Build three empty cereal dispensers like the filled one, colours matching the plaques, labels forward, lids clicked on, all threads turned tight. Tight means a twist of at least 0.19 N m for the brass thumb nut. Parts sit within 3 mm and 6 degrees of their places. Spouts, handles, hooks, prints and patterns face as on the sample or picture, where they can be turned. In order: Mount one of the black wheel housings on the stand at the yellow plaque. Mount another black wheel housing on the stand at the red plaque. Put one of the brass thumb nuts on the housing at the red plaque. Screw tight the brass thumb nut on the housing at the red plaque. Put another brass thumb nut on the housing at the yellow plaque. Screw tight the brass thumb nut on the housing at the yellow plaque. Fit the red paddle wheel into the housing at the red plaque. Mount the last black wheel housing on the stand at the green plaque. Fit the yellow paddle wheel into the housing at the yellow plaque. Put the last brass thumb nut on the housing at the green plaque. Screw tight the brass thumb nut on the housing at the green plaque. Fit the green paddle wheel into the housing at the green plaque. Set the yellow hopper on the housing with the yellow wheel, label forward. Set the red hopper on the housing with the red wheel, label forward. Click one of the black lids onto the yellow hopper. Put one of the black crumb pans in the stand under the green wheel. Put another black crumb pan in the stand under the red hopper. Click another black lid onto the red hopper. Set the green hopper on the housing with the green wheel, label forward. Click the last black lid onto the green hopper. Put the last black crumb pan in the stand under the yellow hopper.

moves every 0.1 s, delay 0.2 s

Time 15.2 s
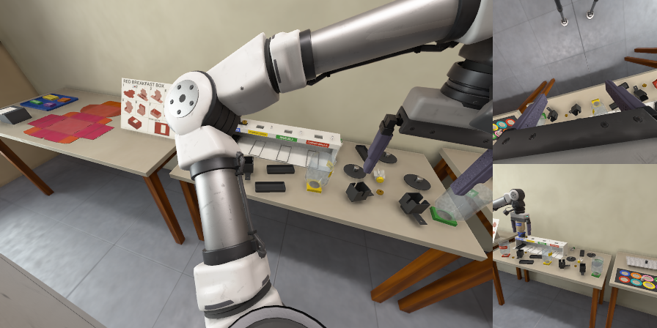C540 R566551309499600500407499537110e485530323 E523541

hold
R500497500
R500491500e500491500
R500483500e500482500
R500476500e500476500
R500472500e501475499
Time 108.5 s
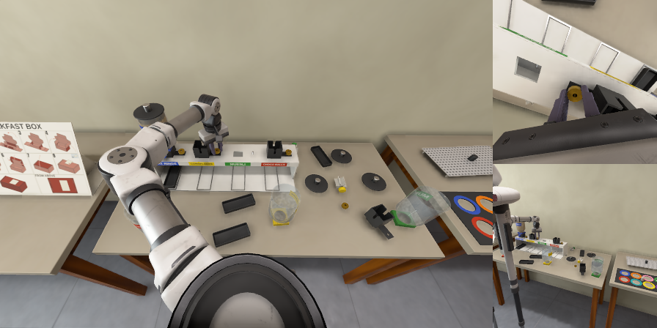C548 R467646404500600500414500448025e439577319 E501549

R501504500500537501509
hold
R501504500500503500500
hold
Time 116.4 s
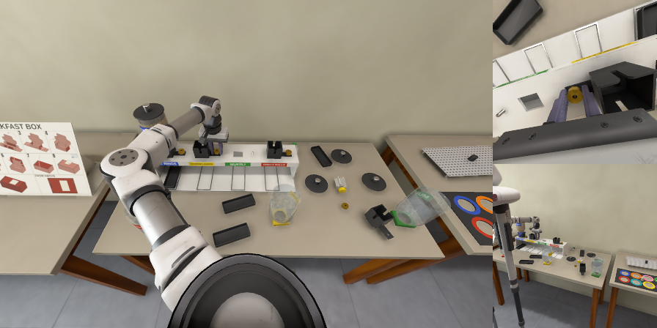C548 R466647404499600500401499515026e439578319 E501549

hold
hold
hold
hold
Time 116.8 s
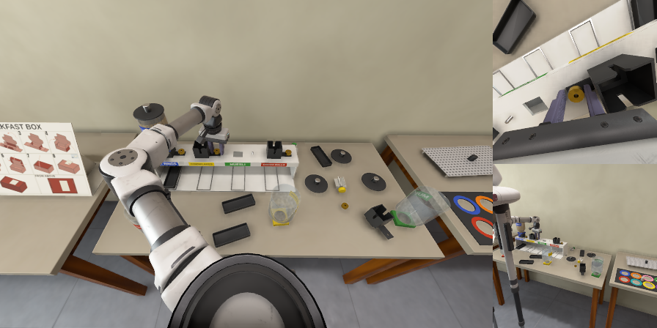C548 R467647404499600501402499521034e439578319 E501549

hold
R500500500500477500500
R500500500500453499500
R500500500500441499500
R499500500500441499500
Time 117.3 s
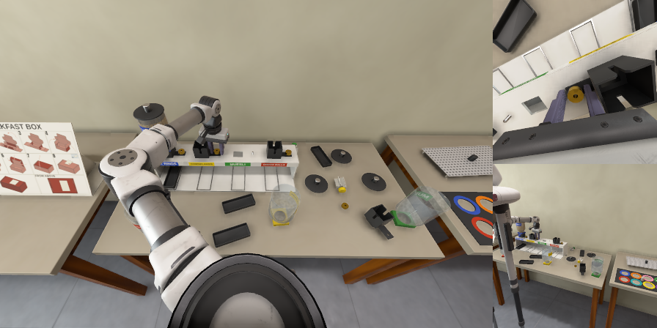C548 R467647404499600501400499500034e439578319 E501549

R500500500500441500500
R500500500499440499500
R500500500500440499500
R500500500500441499500
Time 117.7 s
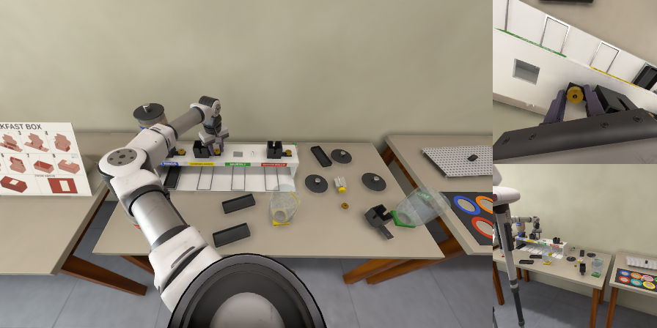C548 R466647404499600501425500434034e439577319 E501549

R500500500500441500500e500501499
R500499500500440500500
R500500500500440499500
R500499500500441499500
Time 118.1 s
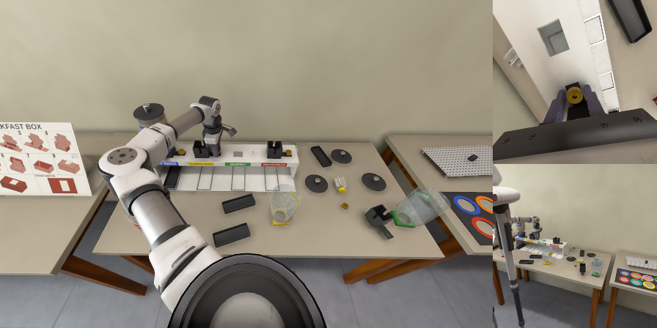C548 R467647404500600501499501400034e439577319 E501549

R500500500500441499500
R500500500500441500500
R500500500500440500500
R500500500500440499500
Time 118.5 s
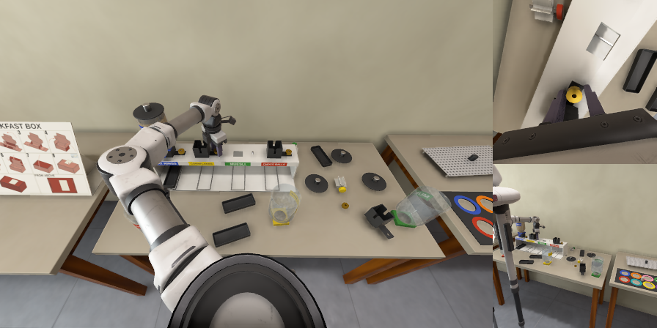C548 R467646404500600501574501433034e439576319 E501549

R500500500500441499500
R500501500500441499500
R500500500500440500500e500501500
R500500500500440500500
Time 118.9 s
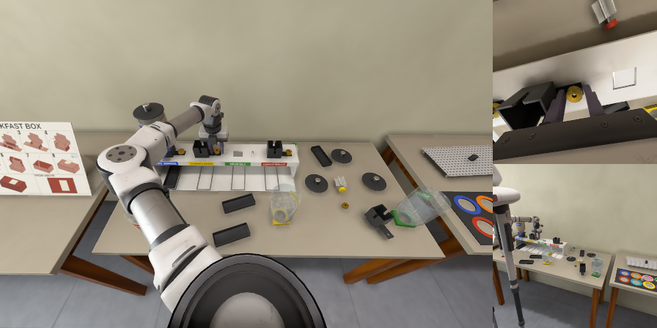C548 R467647404500600501598500520034e439575319 E501549

R500500500500441499500
R500500500500441499500
R500500500500440499500
R500500500499440499500
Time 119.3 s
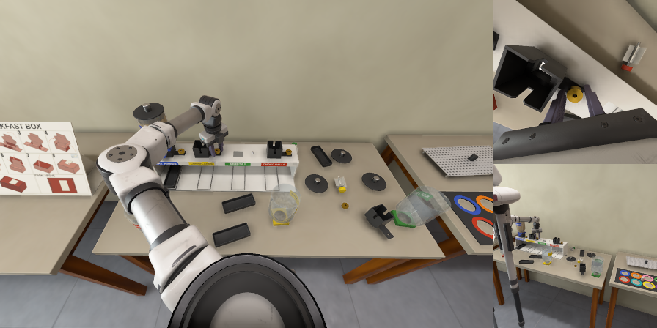C548 R467647404500600501551499586034e439575319 E501549

R500500500499441499500
R500500500500441500500
R500500500500441500500
R500500500500444500500
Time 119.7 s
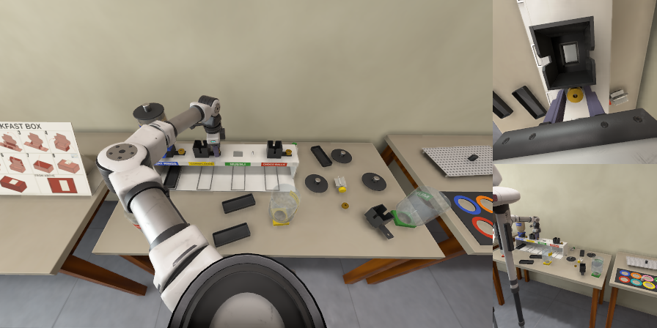C548 R467647404500600501480499598034e439574319 E501549

R500500500500463500500
hold
hold
R500500500500500500482
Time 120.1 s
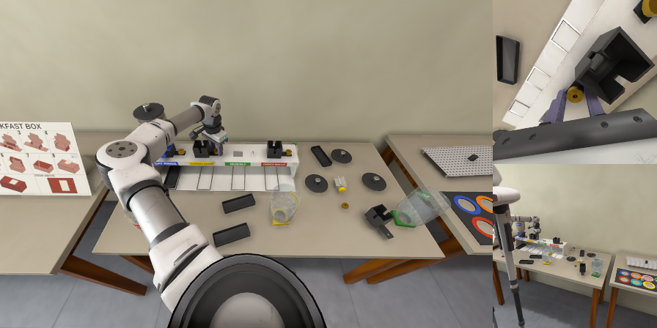C548 R467647404499600501419499559034e439572319 E501549

hold
hold
hold
hold
hold
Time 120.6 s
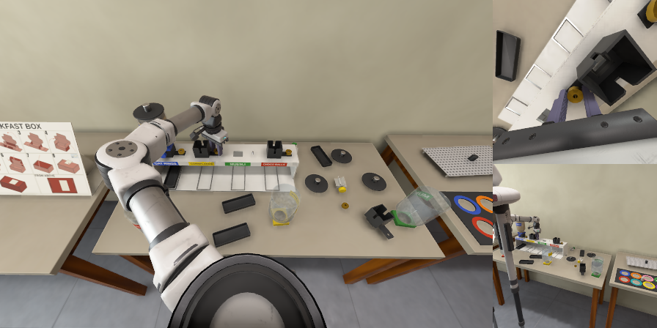C548 R466647404499600501419499558026e439572319 E501549

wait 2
R501500500499524500500
R501500500499547500500
R501500500500559500500
R501500499500559500500
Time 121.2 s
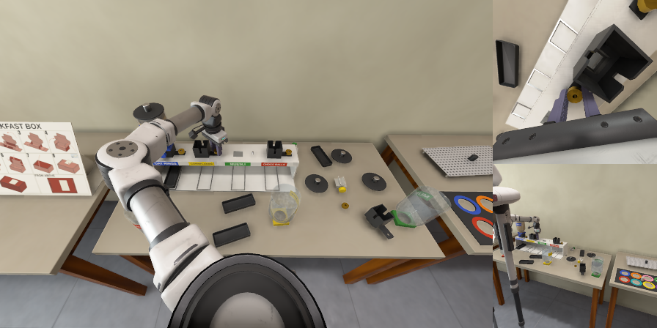C548 R466647404499600501433499574025e439573319 E501549

R501500499500559500500
R501500499500559500500
R501500499500560500500
R501500499500560501500
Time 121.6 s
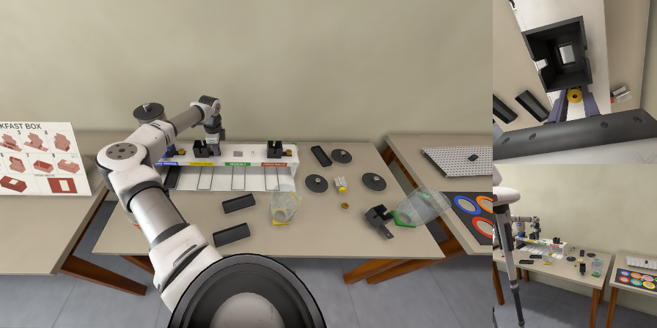C548 R466647404500600501509499600025e439574319 E501549

R501500499500560501500
R501499499500560501500
R501499499500559500500
R501499500500559500500
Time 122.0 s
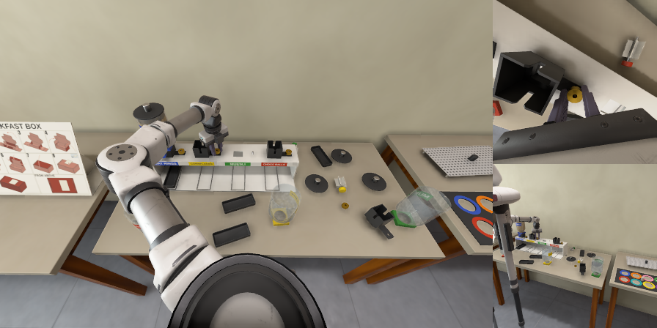C548 R466647404499600501580500560025e439575319 E501549

R501499500500560501500
R501499500500560501500
R501499500500560501500
R501499500500559501500
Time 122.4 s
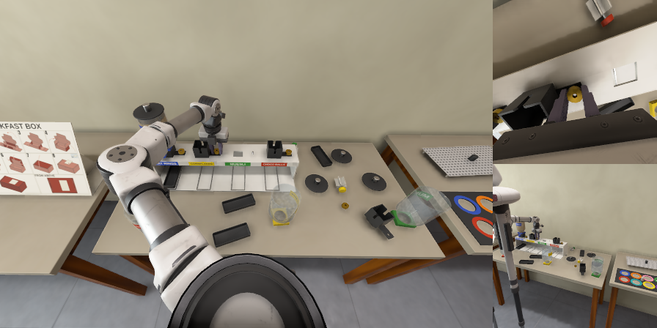C548 R467647404500600501598500480025e439575319 E501549

R501499500500559500500
R501499500501560500500
R501499500501560500500
R501499500501560501500
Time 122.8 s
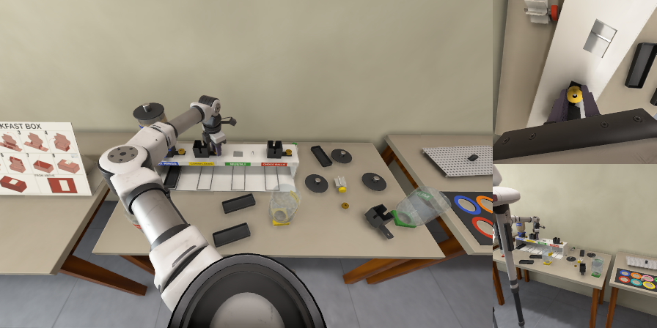C548 R466647404500600500552500414025e439576319 E501549

R501499500501560501500
R501499500501560500500
R501499500500559500500
R501499499500559500500
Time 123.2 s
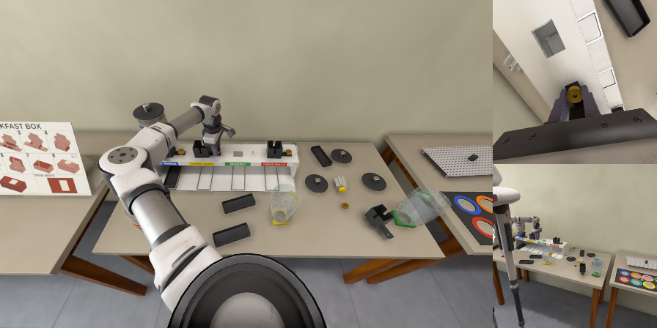C548 R466647404499600501470500405025e439576319 E501549

R501499499500560500500
R501499499500560500500
R501499499500559500500
R501499499500556501510
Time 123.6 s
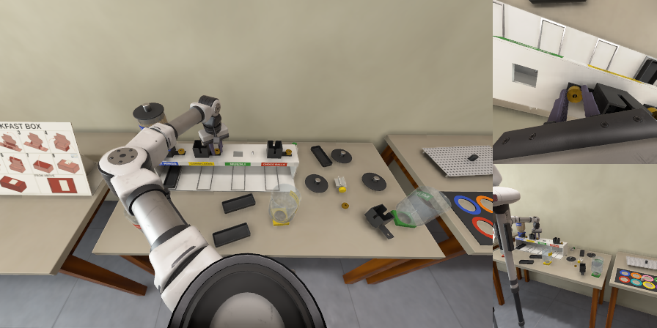C548 R466647404500600501409500458025e439577319 E501549

R501499499500537500509
hold
hold
hold
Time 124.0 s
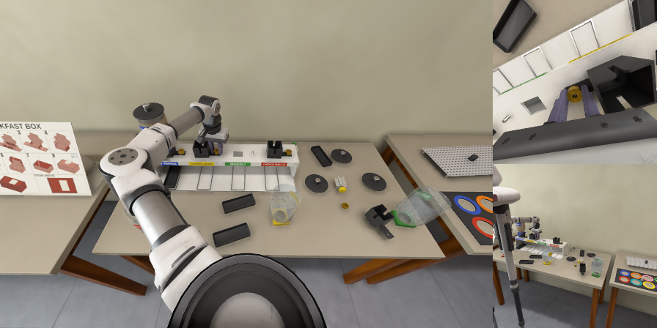C548 R467647404500600500402500521026e439577319 E501549

hold
hold
hold
R500500500500477500500
R500500500500454500500e500503500
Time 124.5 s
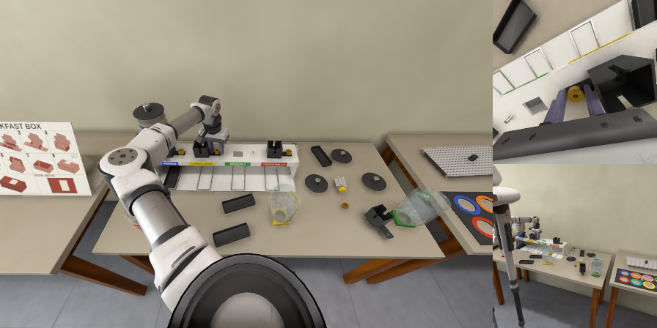C548 R467647404500600500402500520034e439577319 E501549

R500500500500442500500
R500500500500441500500
R499500500500440500500
R500500500500440500500
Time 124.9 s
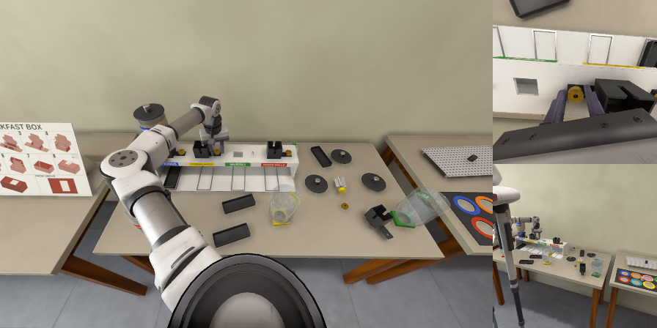C548 R467648404500600501408500460034e439579319 E501549

R500500500500440499500
R500500500500441499500
R499500500500441499500
R500500500500440500500
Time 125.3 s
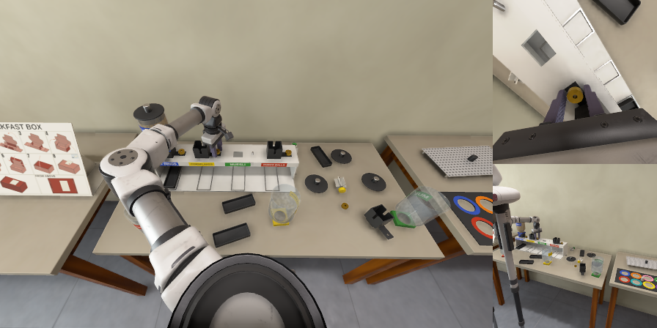C548 R467647404500600501478501402034e439578319 E501549

R500500500500440500500
R501500500500441500500
R500500500500441499500
R500500500500440499500
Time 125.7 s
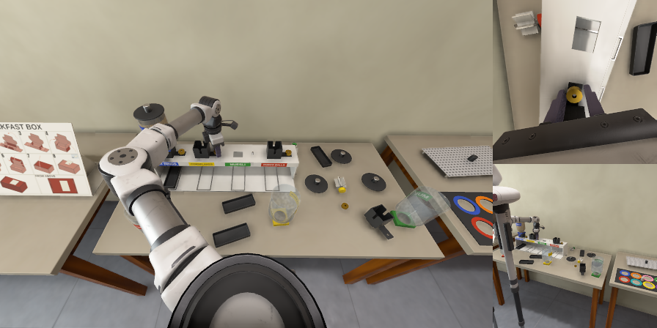C548 R467647404499600501558501419034e439577319 E501549

R499500500500440499500
R500499500500441500500
R500499500500441500500
R500500500500440500500
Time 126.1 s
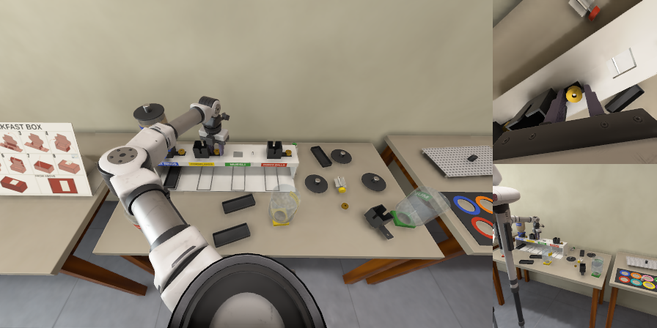C548 R467647404500600501598500479034e439577319 E501549

R500501500500440499500
R500500500500441499500e500503501
R500500500500441499500
R500500500500440500500
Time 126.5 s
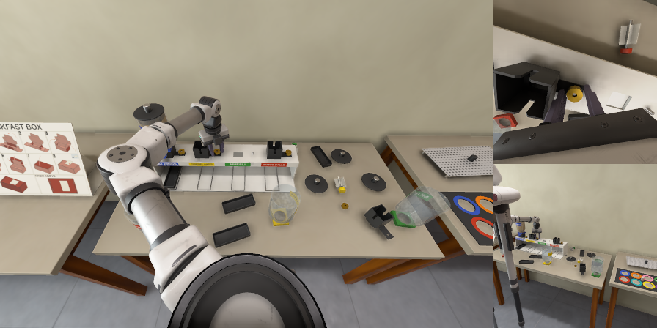C548 R467647404500600501581500558034e439575319 E501549

R500500500500440500500
R501500500500441499500
R500500500500441499500
R500500500499440499500
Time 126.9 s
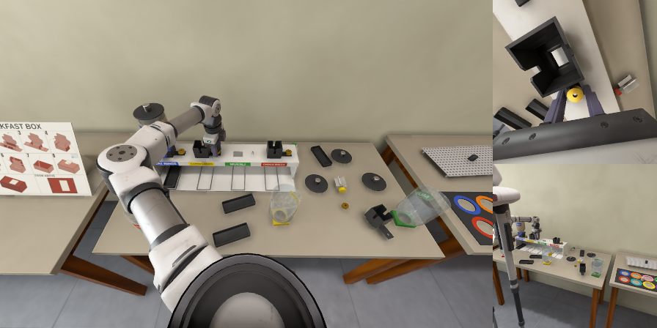C548 R467647404499600501511499599034e439575319 E501549

R500500500499440500500
R500500500500445500500
R500500500500464500500
hold
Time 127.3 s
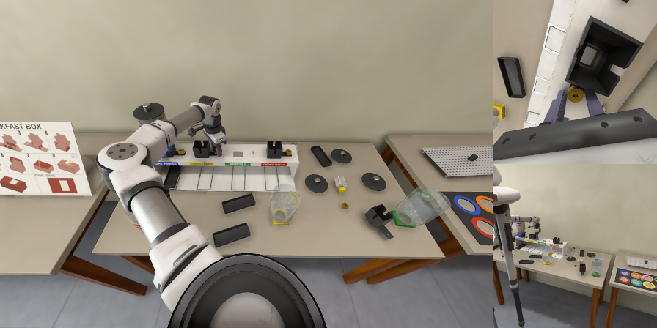C548 R467647404499600501427499569034e439573319 E501549

hold
R500500500500500500482
hold
hold
hold
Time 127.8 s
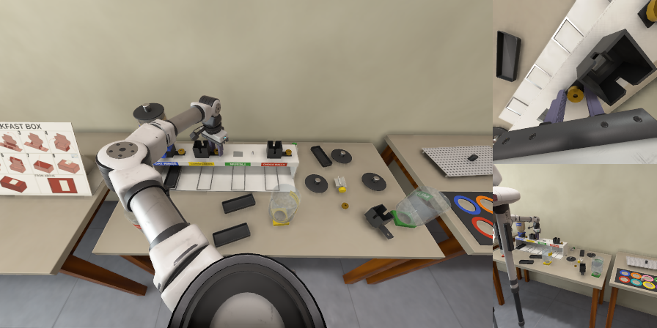C548 R467647404499600501419499558034e439573319 E501549

hold
hold
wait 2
R501500500500523500500
R501500500500547500500
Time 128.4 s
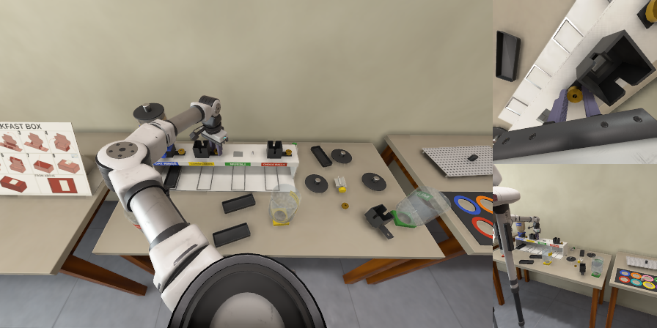C548 R466647404499600501419499558027e439573319 E501549

R501500500500559500500
R501500500500560500500
R501500500500560501500
R501500500500560501500
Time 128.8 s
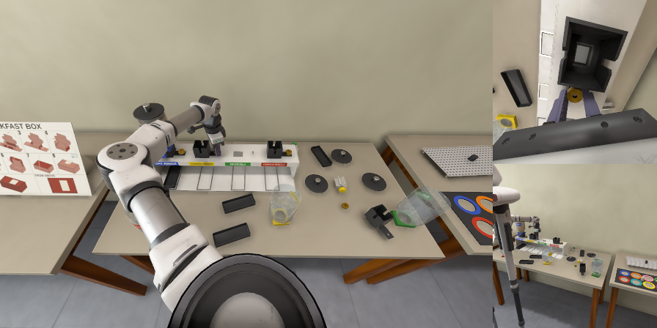C548 R466647404500600501467499595027e439574319 E501549

R501500499500560501500
R501499499501560500500
R501499499501560500500
R501499499500561500500
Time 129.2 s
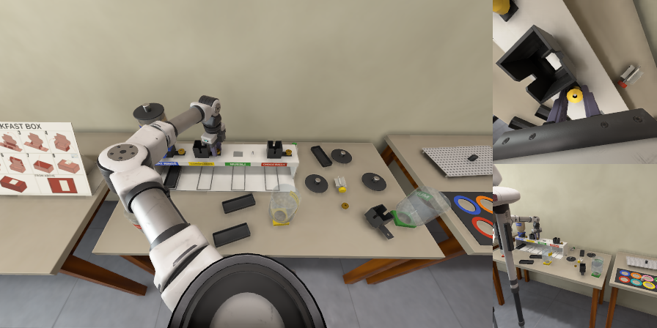C548 R466647404500600501557500582027e439575319 E501549

R501499499501561500500
R501499499501560500500
R501499499501560501500
R501499499500560501500
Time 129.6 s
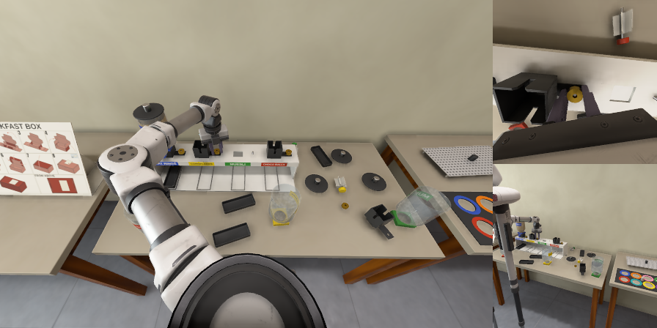C548 R466647404500600501599500512027e439576319 E501549

R501499499500560501500
R501499499500560501500
R500499499500560501500
R500499499501560501500
